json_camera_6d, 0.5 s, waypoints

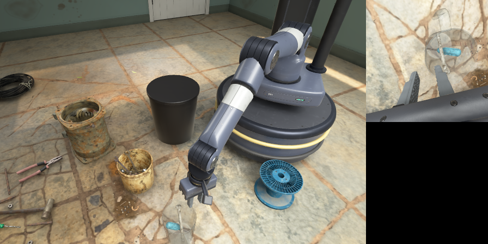R 41 268 759, -7 78 62, -88 25 -41, 31. Camera 889, 0 -77 -64
{"arm": {"position": [0.041, 0.268, 0.759], "rotation": [0.473, 0.572, -0.670, -0.879, 0.250, -0.407], "gripper": 0.031}}

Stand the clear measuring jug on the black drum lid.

{"arm": {"position": [0.040, 0.325, 0.806], "rotation": [0.473, 0.572, -0.671, -0.879, 0.250, -0.406], "gripper": 0.031}}
